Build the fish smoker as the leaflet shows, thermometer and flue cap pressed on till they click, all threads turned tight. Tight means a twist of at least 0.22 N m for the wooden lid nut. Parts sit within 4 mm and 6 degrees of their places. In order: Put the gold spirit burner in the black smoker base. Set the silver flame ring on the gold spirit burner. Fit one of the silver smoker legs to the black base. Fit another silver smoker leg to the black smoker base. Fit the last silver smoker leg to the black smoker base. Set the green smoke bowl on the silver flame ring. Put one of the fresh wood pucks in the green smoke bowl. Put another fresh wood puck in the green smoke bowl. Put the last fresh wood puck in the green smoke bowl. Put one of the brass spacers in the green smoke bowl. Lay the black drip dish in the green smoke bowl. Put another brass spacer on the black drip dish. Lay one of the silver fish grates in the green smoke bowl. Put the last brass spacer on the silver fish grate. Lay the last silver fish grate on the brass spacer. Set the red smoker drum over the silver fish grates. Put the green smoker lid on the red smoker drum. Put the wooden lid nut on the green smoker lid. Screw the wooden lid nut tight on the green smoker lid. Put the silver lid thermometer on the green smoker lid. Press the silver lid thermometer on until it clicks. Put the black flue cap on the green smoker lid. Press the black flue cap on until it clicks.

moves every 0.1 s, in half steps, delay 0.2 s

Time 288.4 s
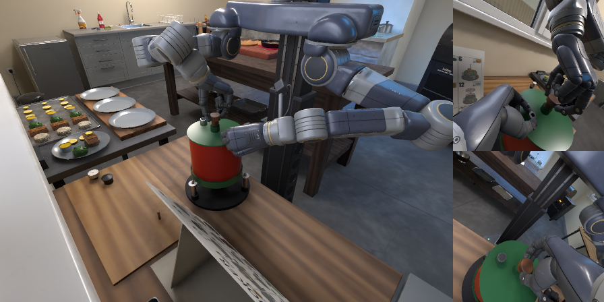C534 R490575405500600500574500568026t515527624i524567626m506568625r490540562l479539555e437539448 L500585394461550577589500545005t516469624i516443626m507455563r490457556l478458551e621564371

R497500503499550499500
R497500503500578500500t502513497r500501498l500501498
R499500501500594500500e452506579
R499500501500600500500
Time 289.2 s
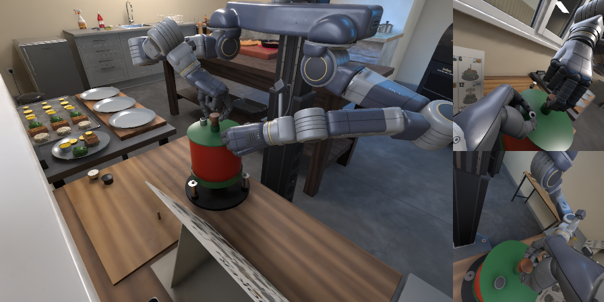C534 R490575405499600500596501472025t515527624i524567626m506568625r490541557l478541551e425544470 L499585394461550577589500545005t516469624i516443626m507455563r490457556l478458551e621565371

R499500501500592500500
R499500501500586500500
R499500501500582500500
R499500501500582500500e512462476
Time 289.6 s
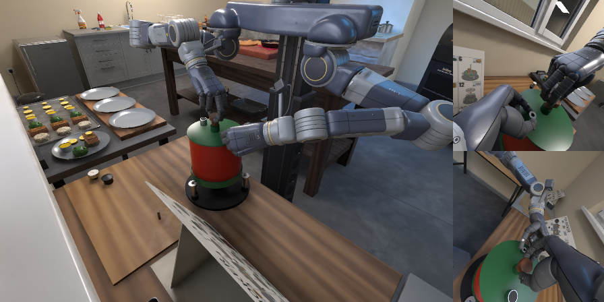C534 R490575405500600500554500416025t516527624i524567626m506567625r490542556l478542551e422532483 L499585394461550577589500545005t516469624i516443626m507455563r490457556l478458551e621565371

R499500501500584500500t500513496r500501500e510510440
R499500501500588500500e522500419
R500500500500594500500e540472406
R500500500500600500500e553476395
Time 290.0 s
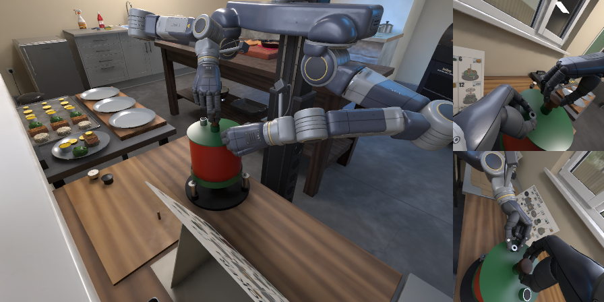C534 R490575406500600501493501400025t516526624i524567626m506567625r490542556l478542550e425524478 L499585394461550577589500545005t516469624i516443626m507455563r490457556l478458551e621565371

R499500501500598500500t500512497i499493498m500496498e564470404
R499498501499562501500t501505499i500498499m500499499
R497498503500518503500t501500500i500501500m500501500
R497500503503466500500t502499500i500503500m500502500e477504533
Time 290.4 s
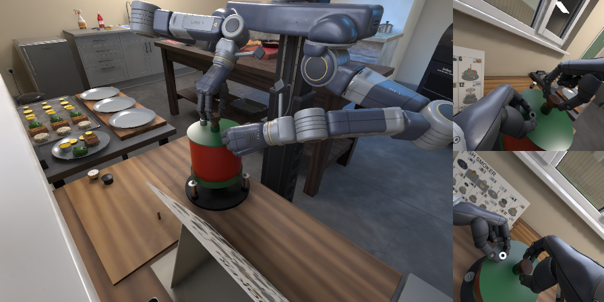C534 R490575405500600499431500428026t514525624i524566625m506566625r490543556l478542550e435518457 L500585394461550577589500545005t516469624i516443626m507455563r490457556l478458551e621565371

R499500504501424499500t501498500i500504500m500504500
R499500504500404500500t500497499i500505500m500505500e436548594
R499500504500400500500t499496500i500506500m500505501r500499502l500499503
R500500503499404499500t500498500i500504500r500498506e458556587
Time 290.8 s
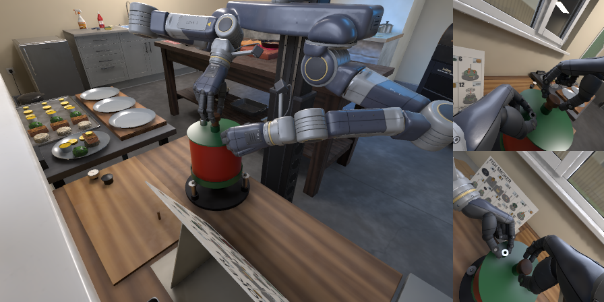C534 R490575405500600500458500409032t516522624i524569625m506569625r490543556l478542550e432519462 L500585394461550577589500545005t516469624i516443626m507455563r490457556l478458551e621565371

R501498501499410499500r500499505l501498506
R501496501499414499500t500501500l500499503
R501498501500414497500r500500502e490570516
R499500501499412499500r500500502l500500502
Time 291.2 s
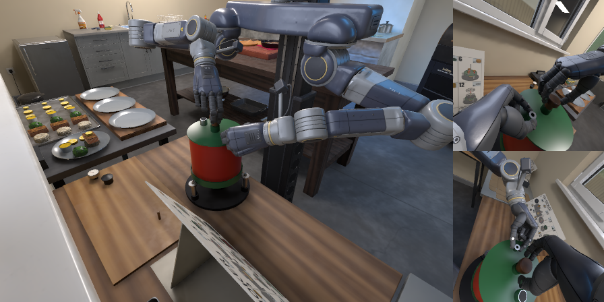C534 R490575405499600500528501404039t515519624i524574625m506573625r490541561l478540555e423531480 L500585394461550577589500545005t516469624i516443626m507455563r490457556l478458551e621565371

R499500501499406499500
R501500501500400500500r500500502e516540446
R501500501499398501500l501500502
R501498501497398500500r500500502e529506423
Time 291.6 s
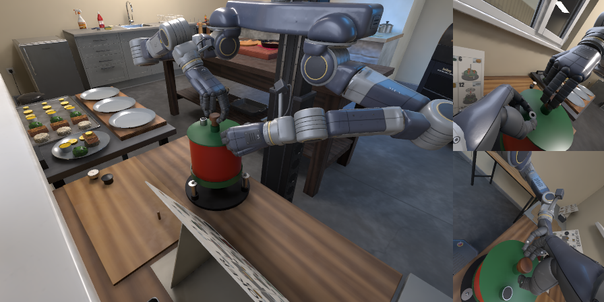C534 R489575405500600501583500445038t515520624i524574625m506573625r490541564l478540558e423546478 L499585394461550577589500545005t516469624i516443626m507455563r490457556l478458551e621564371

R500500503500398500500r500499501e533486421
R500500503499400501500t500503500i500496500m500495500r500499501l500499501
R501500501499400501500t500504500i500495500e543456423
R500500503500406500500t500504500i500495500m500495500e541424440
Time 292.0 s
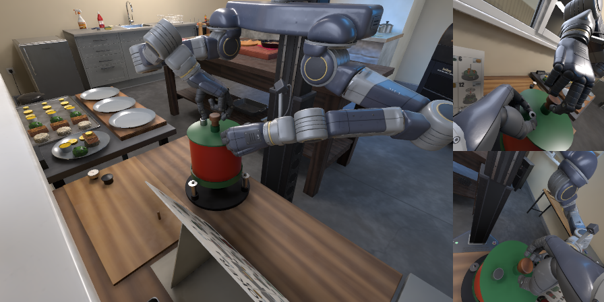C534 R490575405500600500598500519038t515520624i524574625m506573626r490541566l479540559e428548462 L499585394461550577589500545005t516469624i516443626m507455563r490457556l478458551e621565371

R499498501500442500500t499504500i500495500m500495500e527444465
Ri500495500m500500499
Rt500504500i500499500
Rt500504499i499498499m500496498l500500499
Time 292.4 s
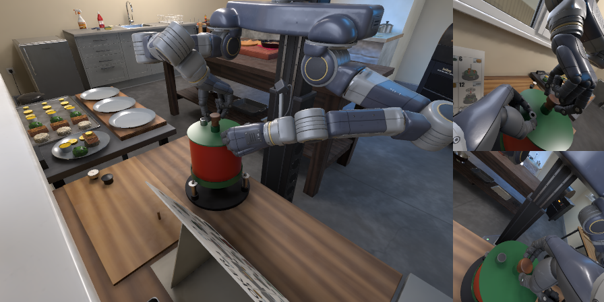C534 R490575405500600501573499568028t515525624i524568626m506568626r490540566l479539560e436537449 L500585394461550577589500545005t516469624i516443626m507455563r490457556l478458551e621565371

Rt501508498i499495498m500492498r500500497l501500498
Rt502512497i499492498m500490498l501500497
Rr500500497
Rr500500497l501500497e503524494
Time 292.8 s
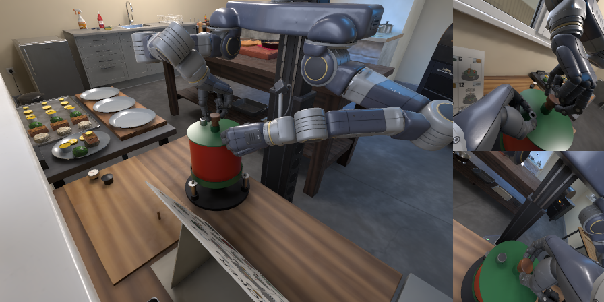C534 R490575405500600500574500568026t515526624i524568625m506568625r490540564l479539558e437537449 L500585394461550577589500545005t516469624i516443626m507455563r490457556l478458551e621564371

Rt501512497r500500497e503538494
R500500503500504500500r500500497l501501498e503532497
R500500503499516501500r500500497l500500498
R500500503499536501500
